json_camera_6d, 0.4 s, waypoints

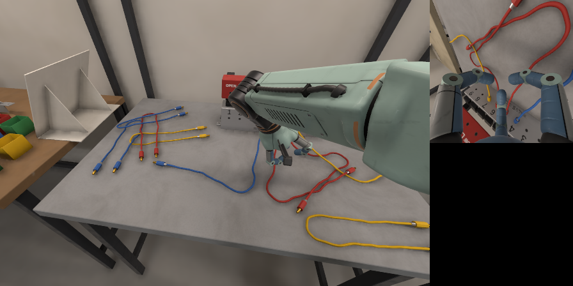R 222 30 518, 58 50 64, -73 -1 68, 28, tips 0 -22 133, 19 11 133, -19 11 132. Base. Camera 1318, 0 -75 -66
{"arm": {"position": [0.222, 0.030, 0.518], "rotation": [-0.348, 0.865, -0.361, -0.735, -0.013, 0.678], "gripper": 0.028, "thumb": [0.000, -0.022, 0.133], "index": [0.019, 0.011, 0.133], "middle": [-0.019, 0.011, 0.132]}, "base": [0.000, 0.000, 0.000]}

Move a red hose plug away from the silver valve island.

{"arm": {"position": [0.234, 0.038, 0.504], "rotation": [-0.692, 0.681, -0.237, -0.554, -0.291, 0.780], "gripper": 0.028, "thumb": [0.000, -0.022, 0.133], "index": [0.019, 0.011, 0.133], "middle": [-0.019, 0.011, 0.132]}, "base": [0.000, 0.000, 0.000]}
